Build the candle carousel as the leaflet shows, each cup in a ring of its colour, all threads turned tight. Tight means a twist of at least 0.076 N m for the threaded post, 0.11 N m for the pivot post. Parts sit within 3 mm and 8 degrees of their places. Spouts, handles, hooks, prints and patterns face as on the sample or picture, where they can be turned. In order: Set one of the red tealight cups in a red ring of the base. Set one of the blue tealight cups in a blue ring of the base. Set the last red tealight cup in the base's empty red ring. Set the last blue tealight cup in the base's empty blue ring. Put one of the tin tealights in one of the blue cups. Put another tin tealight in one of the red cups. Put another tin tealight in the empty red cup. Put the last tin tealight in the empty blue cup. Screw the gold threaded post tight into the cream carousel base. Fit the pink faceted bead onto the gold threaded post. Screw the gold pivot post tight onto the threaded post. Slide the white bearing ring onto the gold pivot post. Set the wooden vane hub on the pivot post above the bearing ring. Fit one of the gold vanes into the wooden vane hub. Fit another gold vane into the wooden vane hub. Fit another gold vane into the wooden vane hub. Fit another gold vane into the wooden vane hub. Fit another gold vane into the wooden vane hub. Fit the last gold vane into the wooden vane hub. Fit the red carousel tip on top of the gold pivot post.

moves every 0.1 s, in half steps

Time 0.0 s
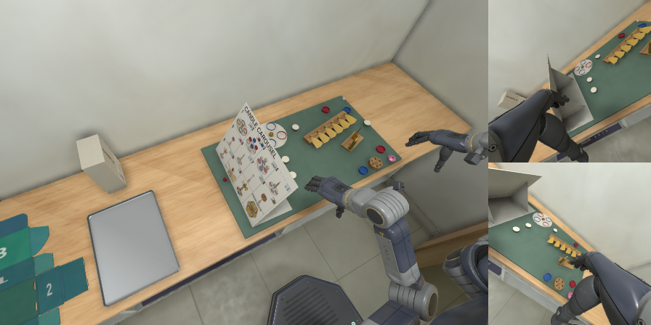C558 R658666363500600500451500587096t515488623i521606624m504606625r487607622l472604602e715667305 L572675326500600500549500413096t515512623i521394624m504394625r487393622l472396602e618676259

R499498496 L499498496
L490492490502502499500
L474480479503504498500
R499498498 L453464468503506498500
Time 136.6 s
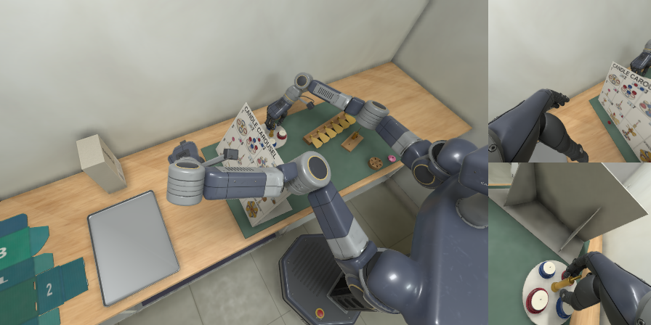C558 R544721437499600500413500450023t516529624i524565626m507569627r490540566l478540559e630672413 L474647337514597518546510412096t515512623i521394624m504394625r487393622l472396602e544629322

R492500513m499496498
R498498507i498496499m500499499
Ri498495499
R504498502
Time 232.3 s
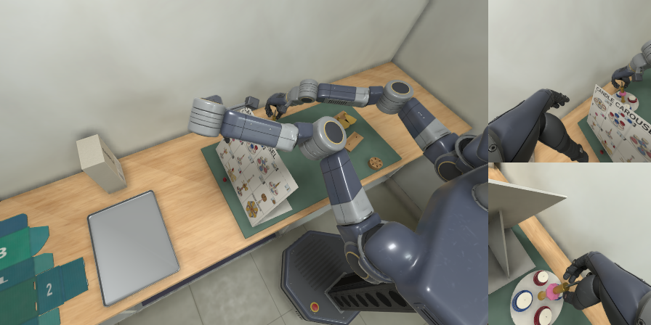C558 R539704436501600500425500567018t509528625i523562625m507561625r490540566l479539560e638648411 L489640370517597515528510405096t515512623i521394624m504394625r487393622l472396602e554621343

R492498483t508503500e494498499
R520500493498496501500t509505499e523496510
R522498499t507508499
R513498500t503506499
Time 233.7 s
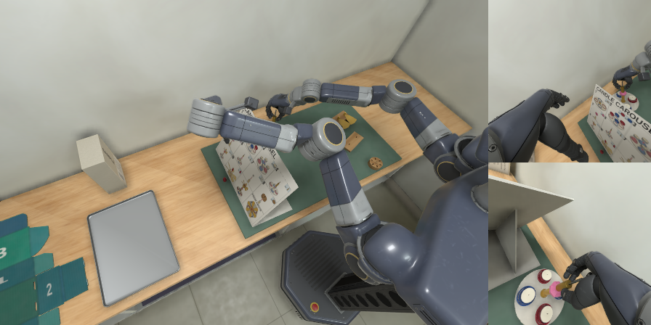C558 R541704435501600500419501558018t514531624i523564625m507564625r490540566l479539560e641648413 L488640370517597516528510405096t515512623i521394624m504394625r487393622l472396602e554621342

R503498498500434500500
R502498499501424502500t501499500
R502498499501424502500
R502500496500426500500
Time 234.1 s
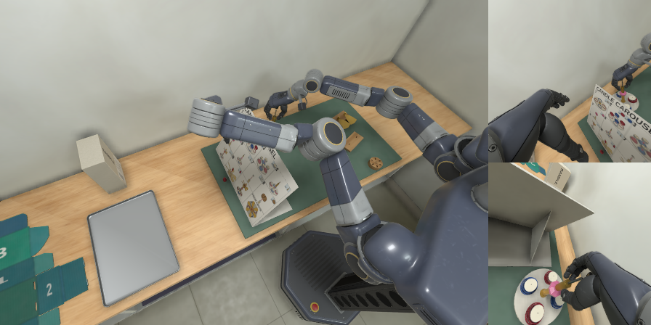C558 R541703435500600500400500509019t515530624i523565625m507564625r490540566l479539560e641656412 L488640370517597515528510405096t515512623i521394624m504394625r487393622l472396602e554621343

R502500496500426500500
R500498497500436500500
R502498496501464502500
hold
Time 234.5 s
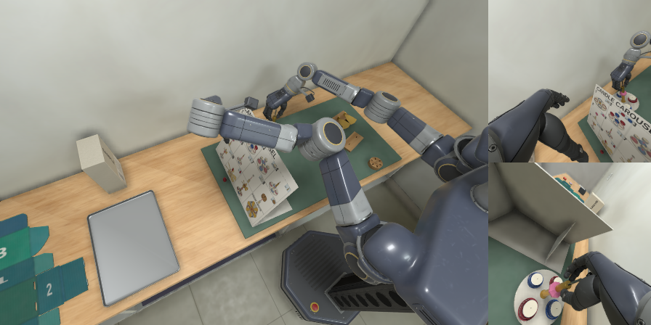C558 R540704434500600499406500466020t515529624i523565625m507564625r490540566l479539560e630656407 L488640370517597515528510405096t515512623i521394624m504394625r487393622l472396602e554621343

hold
hold
hold
Rt500501500m500498500
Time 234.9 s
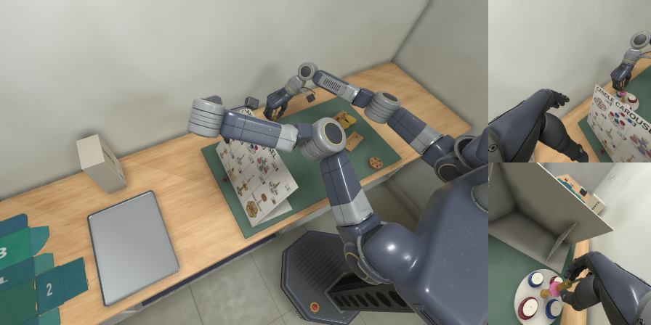C558 R541704435500600500406500466020t515529624i523565625m507564625r490540566l479539560e631656407 L488640370517597516528510405096t515512623i521394624m504394625r487393622l472396602e554621342

Rt500504500i500496500m500495500
Rm500495500
Rt500504500m500495500
Rt500499500i500496500m500495500
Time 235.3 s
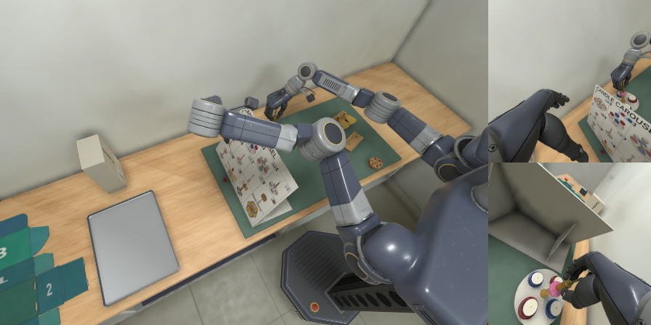C558 R541704435500600500406500466013t515532624i523561625m507559626r490540566l479539560e631656407 L488640370517597515528510405096t515512623i521394624m504394625r487393622l472396602e554621342

Ri500496500m500494500
Ri500496500m500500499
Ri500496500
Rt500502500i500501500m500497499
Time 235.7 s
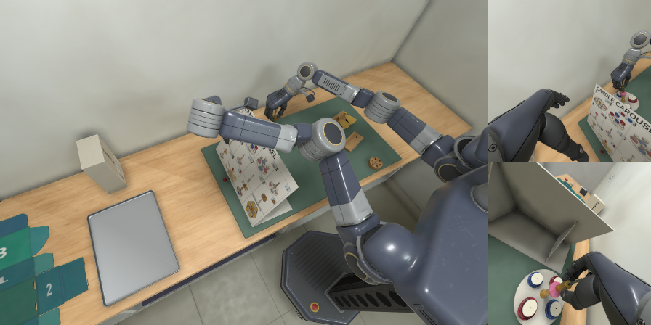C558 R541704434500600500406500466013t515530624i524557626m507558625r490540566l479539560e630656407 L488640370517597516528510405096t515512623i521394624m504394625r487393622l472396602e554621342

R504498499t501507499i499498499m499494499r500500499l500501499
Rt501509497i499497498m499493498r500500497l500500497
Rt501510497i499495498m499493497l501500497
Rr500500497l501500497
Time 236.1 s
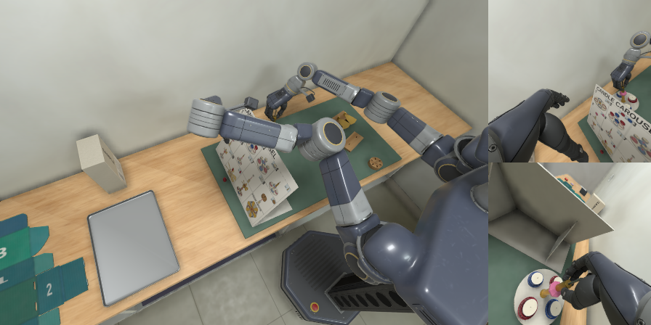C558 R541704435500600500406500466009t515532624i523558625m506556625r490540563l479539557e630656407 L488640370517597516528510405096t515512623i521394624m504394625r487393622l472396602e554621342

R503498498500506500500r500500497l501501497
R503498498500518500500e520498510
R504498499502540499500t500509498r500500497l500500498
R503498498502562499500l500500498
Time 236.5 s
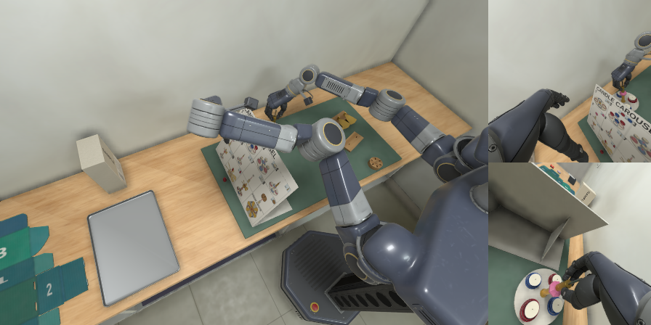C558 R541704435501600500401501488009t515533624i524558625m506555625r490540560l479540554e636656410 L488640370517597516528510405096t515512623i521394624m504394625r487393622l472396602e554622342

R503498498500574500500t500510497i499494498r500501497l500500498
R503498498500578503500t500511496m500493497l500501498e528472514
R503498498500576503500t501513496i499493498
R502498496500578500500r499501498l500501499e489490496
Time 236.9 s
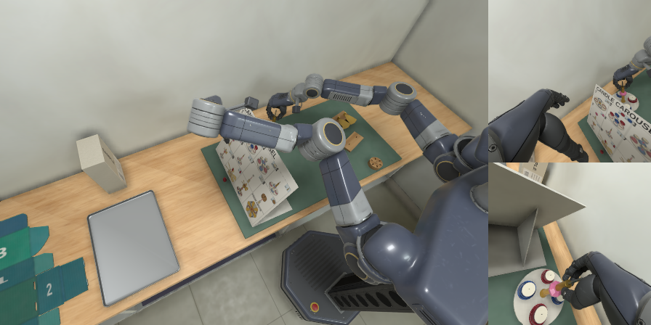C558 R541704435500600501410500543008t515533624i524558625m506556626r490541557l479540552e643651413 L488640370517597515528510405096t515512623i521394624m504394625r487393622l472396602e554621342

R502498496499586498500t500512497l500501499e465520486
R500498497498592501500m500492496r499501499
R500498497500598500500
R500498497500604500500
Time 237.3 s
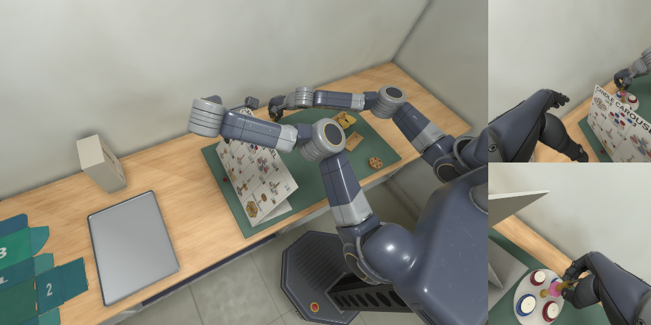C558 R541704435500600500460500592009t514532624i524557625m507555625r490542556l478541551e634652409 L488640370517597515528510405096t515512623i521394624m504394625r487393622l472396602e554622342

R502498496500600500500
R502498496500590500500t502513496i499495498r500501499
R500498497500570500500
R502498496499536498500
